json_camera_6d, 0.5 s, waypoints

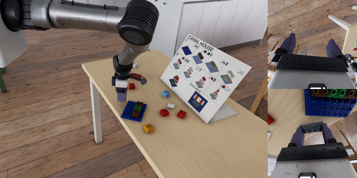R -58 27 1004, -5 83 56, -3 56 -83, 56. L -722 -442 1201, 2 79 62, 100 -2 -1, 94. Base. Camera 640, 5 -83 -56
{"right": {"position": [-0.058, 0.027, 1.004], "rotation": [0.998, 0.056, 0.005, -0.027, 0.561, -0.827], "gripper": 0.056}, "left": {"position": [-0.722, -0.442, 1.201], "rotation": [-0.006, -0.616, 0.788, 1.000, -0.021, -0.008], "gripper": 0.094}, "base": [0.000, 0.000, 0.000]}

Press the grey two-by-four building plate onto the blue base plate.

{"right": {"position": [-0.025, 0.063, 0.967], "rotation": [0.962, 0.185, -0.201, -0.269, 0.529, -0.805], "gripper": 0.047}, "left": {"position": [-0.722, -0.442, 1.201], "rotation": [-0.006, -0.616, 0.788, 1.000, -0.020, -0.008], "gripper": 0.094}, "base": [0.000, 0.000, 0.000]}
